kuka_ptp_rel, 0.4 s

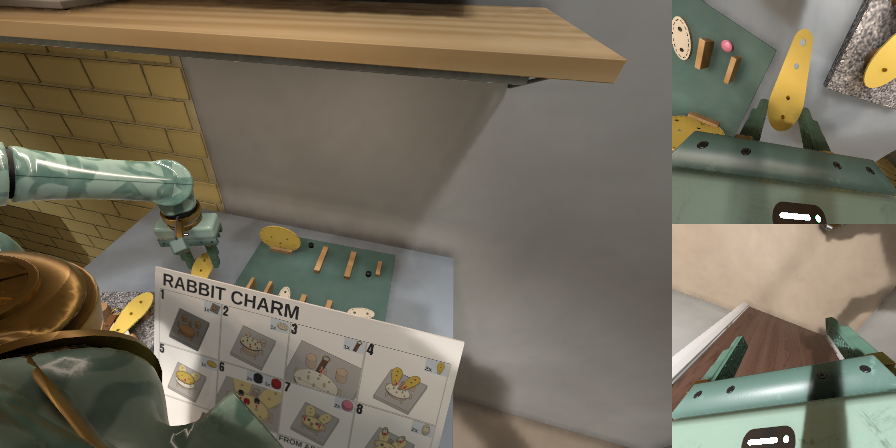R joints 22 17 79 97 97 157 57, 169 -628 55, 0 0 -100, 50 86 0, 110. L joints 76 100 -100 103 106 -70 66, 280 570 91, 1 1 -100, -68 73 0, 43. Torso joints 379. Base. Head 40 41. Camera 116 54 604, 58 48 -66, 64 -77 0

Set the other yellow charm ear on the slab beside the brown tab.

R: PTP_REL {A1 -0.04, A2 -0.09, A3 0.04, A4 -0.14, A5 0.65, A6 -0.73, A7 0.67}
L: PTP_REL {A1 3.51, A2 13.13, A3 -7.44, A4 -0.65, A5 1.65, A6 4.73, A7 -11.68}
L: GRIP(42.3)
SET_torso({t1 1.4})
